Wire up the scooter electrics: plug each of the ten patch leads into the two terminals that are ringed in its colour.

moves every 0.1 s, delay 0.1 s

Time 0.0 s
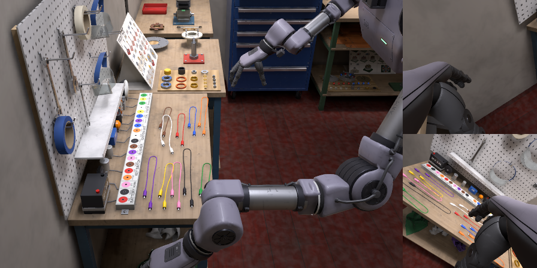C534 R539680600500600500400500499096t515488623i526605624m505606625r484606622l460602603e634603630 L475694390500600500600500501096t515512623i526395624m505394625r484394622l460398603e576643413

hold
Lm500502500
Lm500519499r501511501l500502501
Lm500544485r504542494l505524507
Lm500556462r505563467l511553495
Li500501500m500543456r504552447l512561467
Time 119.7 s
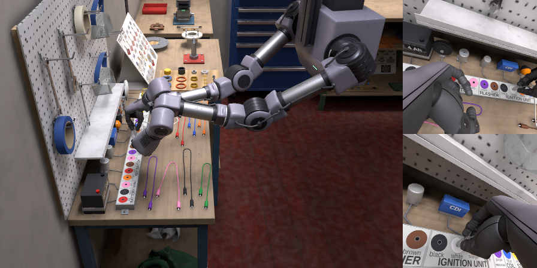C534 R426733605494600500407494536005t515535625i521556626m505554626r489540566l473538559e531684617 L446718558515563576583450524010t515471609i522436610m505457574r489460566l473463559e540681544

R502506500t501514495m500497497
Rt501508498i500496499m500499499r500500497l500500497
R502505500500500499500r500500497
Rt501507498i500494498m500498499l500500498
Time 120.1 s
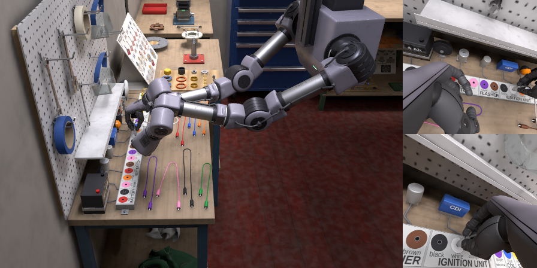C534 R426734605494600500407494536003t515537624i521557626m505554625r489540563l473538557e531685617 L446718558515563576583450524010t515471609i522436610m505457574r489460566l473463559e540681544

Rt501509498m500497499r500501498l500501498
Rt501510497i499493498r500501498
R504504498t502511496i499493497m500496498l500501498
R504504497t502512496i499492497r500501498l500501498
R504504497t502513496i499491497m500495498r500501498
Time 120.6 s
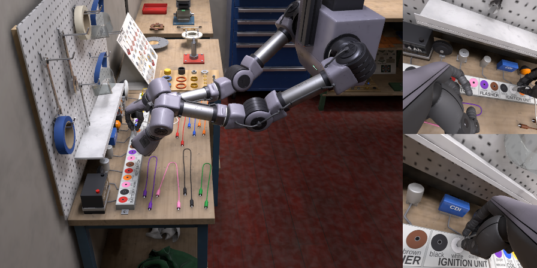C534 R426734605494600500407494536003t515538624i521556626m505554625r488541560l473539555e531684617 L446718558515563576583450524010t515471609i522436610m505457574r489460566l473463559e540681544

R503505498t501511496i499492497
R504507498t501508498i499493498m500496499l500500499
R505510499t501505498i500495498m500498499r500500501l500500501
R506513499
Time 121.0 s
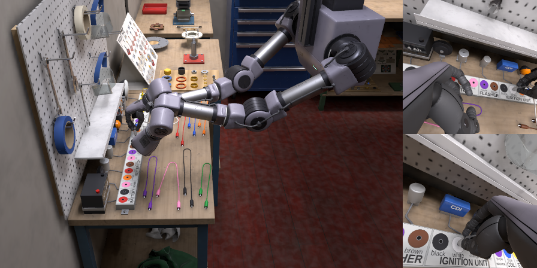C534 R427734605494600500407494536002t515538624i521556626m505554625r488542558l472539553e532685617 L446718558515563576583450524010t515471609i522436610m505457574r489460566l473463559e540681544

R507515499
R508517499t501509498i499494498r500499501l500499501
R506513499t501510497i499492497
R507513499
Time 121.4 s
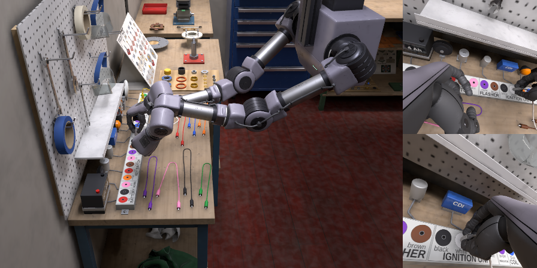C534 R428736605494600500407494536004t515537624i521558626m505554624r488542559l473539554e533686617 L446718558515563576583450524010t515471609i522436610m505457574r489460566l473463559e540681544

R508514500t501511496i499489496m500497499r500501499l500501499
R508514500
R507512500t501512496m500496499r500501498l500501498
hold
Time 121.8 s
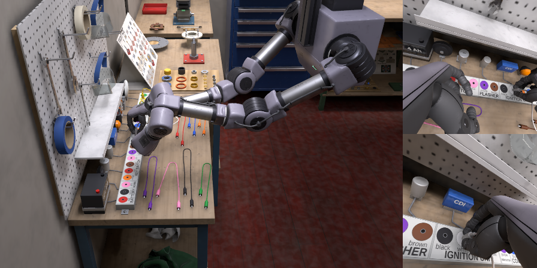C534 R428738604493600500407493536002t515539623i521559626m505554624r488542559l472539554e534687617 L445718558515563576583450524010t515471609i522436610m505457574r489460566l473463559e540681544

Rt502513496i499487496m500495499r500501498l500500498
hold
R503508500
R500506500
R500505500
R501506500t502515495i499487495m500498499r500500499l500501499
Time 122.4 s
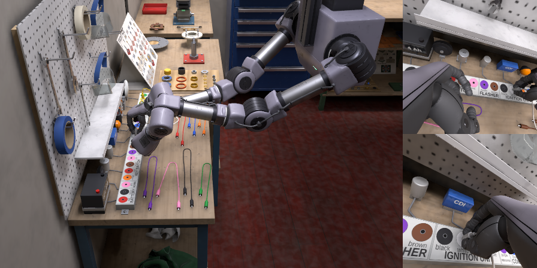C534 R428738604494600500407494536002t515538624i521558626m505552624r488543557l472540551e532686617 L446718558515563576583450524010t515471609i522436610m505457574r489460566l473463559e540681544

R503509500
R505511500
R505511500
hold
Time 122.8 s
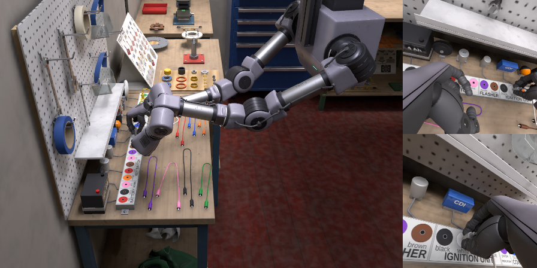C534 R427738605493600500407494536002t515538624i521557626m505551624r488543556l472540550e532686617 L446718558515563576583450524010t515471609i522436610m505457574r489460566l473463559e540681544

hold
R502507501
R500505501t502516494m500500501
R501507501
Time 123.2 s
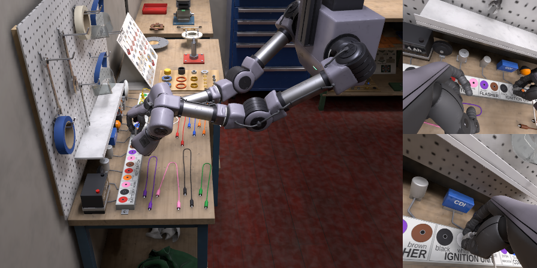C534 R427738605493600500407494536002t515538624i521557626m505551623r488543556l472540550e532686617 L446718558515563576583450524010t515471609i522436610m505457574r489460566l473463559e540681544

R503510501
hold
hold
hold
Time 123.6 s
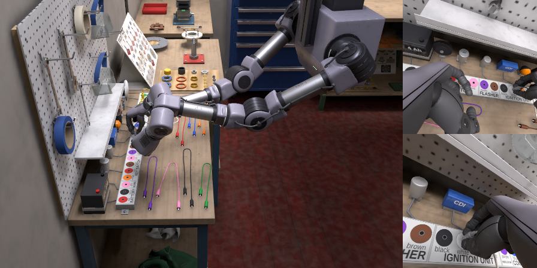C534 R427738605493600500407494536001t515538624i521557626m505551624r488543556l472540550e532685618 L446718558515563576583450524010t515471609i522436610m505457574r489460566l473463559e540681544

R502505500t501508497i499494498
R500500500t500499500i500499500
R499499500i500501500m500501500
R499499500
R499495500t500500499i500501500m500502500
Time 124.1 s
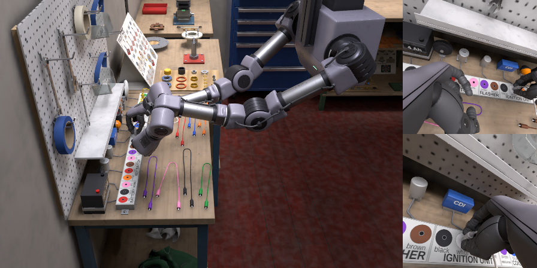C534 R427738605495600500407495536005t515536624i521559626m505552624r488543556l472540550e531684618 L446718558515563576583450524010t515471609i522436610m505457574r489460566l473463559e540681544

R499492499t500499500m500502500
R499489499t500496500i500504499m500506500
R499489499t500492500i501506499m500510500r500498505l500499504
Rt500494500i500504499m500510501r500497506
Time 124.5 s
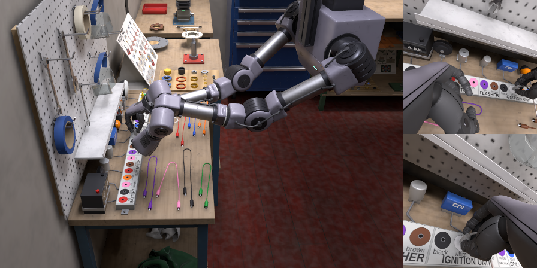C534 R427735605495600500407495536008t515534624i522560626m505554624r488543556l472540550e531684617 L446718558515563576583450524010t515471609i522436610m505457574r489460566l473463559e540681544

R500498500t500497500r500497507l500499504
R500500500r500499506l500499504
Rl500499504
Rt500502500i500499500m500499500r500500503l500498504
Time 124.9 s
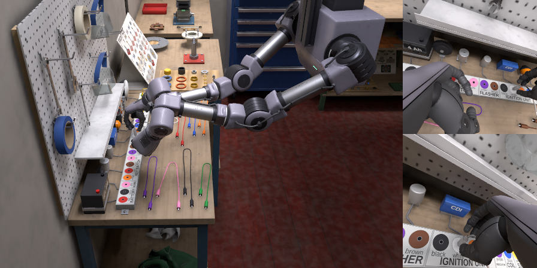C534 R427733605495600500407495536021t515529624i522565625m505564625r489540563l473539555e531684617 L446718558515563576583450524010t515471609i522436610m505457574r489460566l473463559e540681544

R500499499t500505500i500496500m500496500
R500499498r500500501
Rt500504500i500496500m500496500
R500501499t500504500i500496500m500496500
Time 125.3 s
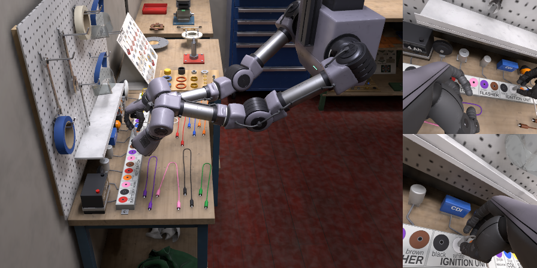C534 R426733604495600500407495536014t515533624i522562625m505561625r489540566l473537559e531683617 L446718558515563576583450524010t515471609i522436610m505457574r489460566l473463559e540681544

Rt500504500i500496500m500496500
Rt500504500i500496500m500495500
Rt500504500i500495500m500495500
Rt500502500i500495500m500495500
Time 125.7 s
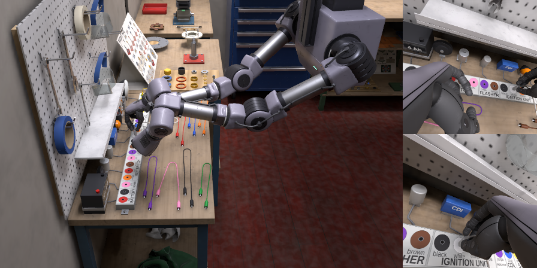C534 R427733604495600500407495536005t515537624i521557625m505557625r489540566l473537559e531683617 L446718558515563576583450524010t515471609i522436610m505457574r489460566l473463559e540681544

R501503500t500499500i500495500m500501500
R502505500t501507498i500498499m500498499r500500499
R502506500t501509497m500498498r500500498l500501498
R502505500t501510497i500498499m500496499r500500497
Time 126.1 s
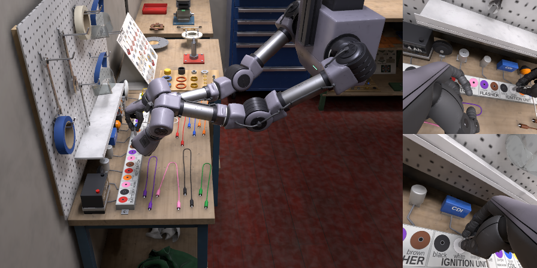C534 R426733604494600500407495536003t515536625i521554626m505555625r489540566l473537559e531684617 L446718558515563576583450524010t515471609i522436610m505457574r489460566l473463559e540681544

Ri500497499r500500497l500500498
Ri500496499l500500498
Rm500495498r500501498
R503505501
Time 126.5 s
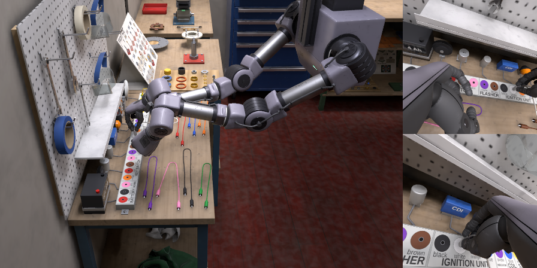C534 R426733604494600500407495536001t515538624i521555626m505555626r489540562l473538556e531684617 L446718558515563576583450524010t515471609i522436610m505457574r489460566l473463559e540681544

hold
R505508501
R506511501
R507513501
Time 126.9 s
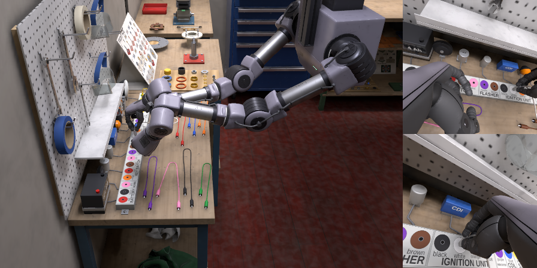C534 R427733604493600500407494536001t515538624i521555626m505554626r489541562l473538556e531684617 L446718558515563576583450524010t515471609i522436610m505457574r489460566l473463559e540681544

R508516501
R509519501
R510521501
R511523502
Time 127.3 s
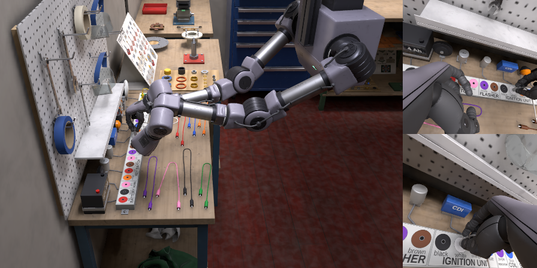C534 R427734604492600499407493536002t515538624i521556626m505555625r489541562l473538556e533686617 L445718558515563576583450524010t515471609i522436610m505457574r489460566l473463559e540681544

R512525502
Rt501510497i499491497r500500499l500501499
Ri499487496r500500498
Rt501509497i499484494r500501498l500501498
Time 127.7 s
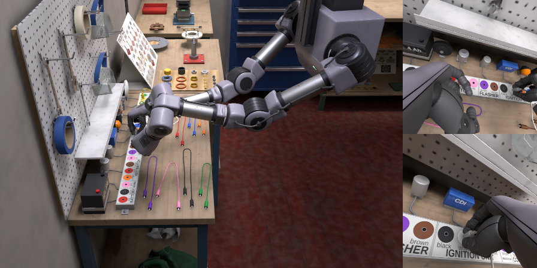C534 R429738604493600500407494536001t515540624i522562627m505551624r489541561l473538555e534687617 L446718558515563576583450524010t515471609i522436610m505457574r489460566l473463559e540681544

hold
Rt501508498i499489497
R503503500t500503499i500496499m500499500l500500501
R500499500t500499500i500501500m500501500r500499501
R500498500
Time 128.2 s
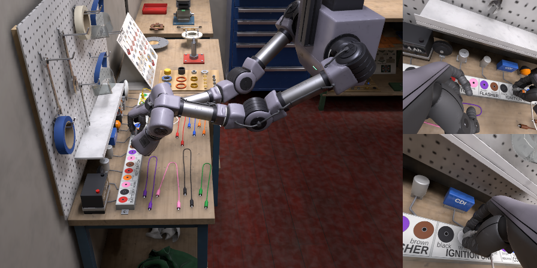C534 R429738604494600500407494536002t515541624i522563627m505552625r488542559l473539554e534687617 L446718558515563576583450524010t515471609i522436610m505457574r489460566l473463559e540681544

R499498500t500499500i500501500m500501500
R498494499t500498500m500501500
R496490500t500496500i500502500m500504500
R495488500t500493500i500504499m500510500r500500502l500499501
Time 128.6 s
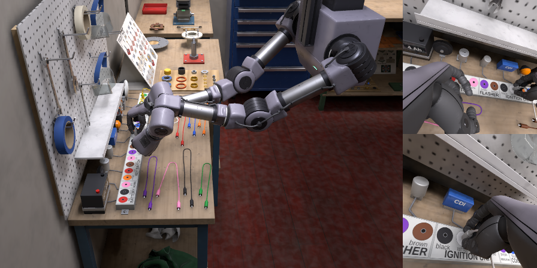C534 R428737604495600500407495536005t515539624i522564627m505553625r489541560l473539555e532686617 L446718558515563576583450524010t515471609i522436610m505457574r489460566l473463559e540681544

R495489501t500492500i500503498m500513500r500499504l500499503
R497493500t500493501i500500499m500509501r500499504l500499504
R499497500t500496501i500498499m500503501r500500503
Rr500500502
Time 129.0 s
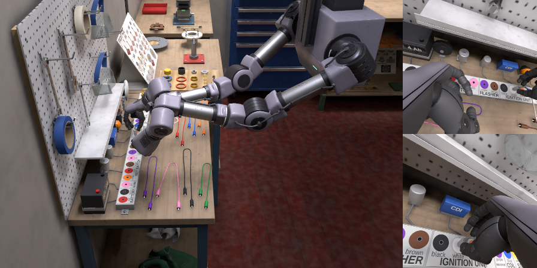C534 R426733604495600500407495536021t515530624i522567626m505565625r489540564l473538558e531684617 L446718558515563576583450524010t515471609i522436610m505457574r489460566l473463559e540681544

hold
Rt500503500i500497500m500498500r500500501
Rt500506500i499495500m500495500
R501501499t500506500i499495500m500495500
Rt500506500i499494500m500495500
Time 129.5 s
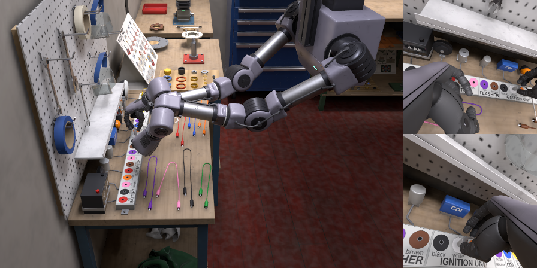C534 R427733604495600500407495536012t515534625i522561626m505561625r489540566l473538559e531684617 L446718558515563576583450524010t515471609i522436610m505457574r489460566l473463559e540681544

R501502499t500506500i499494500m500495500
R500501500t500506500i499494500m500495500
Rt500501500i500495500m500495500
Ri500499499m500494500
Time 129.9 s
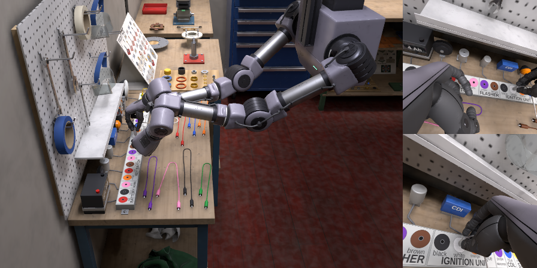C534 R427733604494600500407495536004t514537625i521557626m505556626r489540566l473538559e531684617 L446718558515563576583450524010t515471609i522436610m505457574r489460566l473463559e540681544

Rt501508498i500495498m500498499
R502504500t502513496i500495498m500499498r500500498l500500499
R502506500r500500497l500500498
R502506500t501511497m500498499
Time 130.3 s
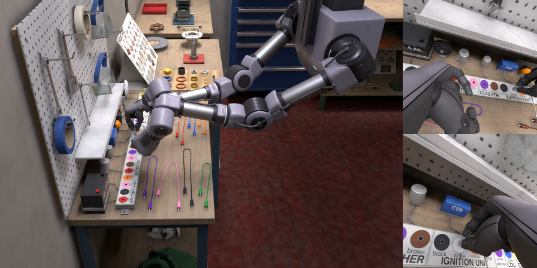C534 R427733604494600500407495536001t515539625i521556626m505555625r489540564l473538558e531684617 L446718558515563576583450524010t515471609i522436610m505457574r489460566l473463559e540681544

Rt501509497i499493498m500496498r500500497l500500498
Rr500501498
hold
hold
R503506501
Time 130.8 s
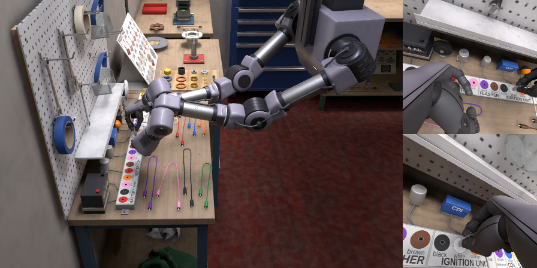C534 R427733604494600500407494536001t515539625i521556626m505555625r489541561l473538556e531684617 L446718558515563576583450524010t515471609i522436610m505457574r489460566l473463559e540681544

R503506502
R504508502
R506511502
R507514501
R508516501500500499500
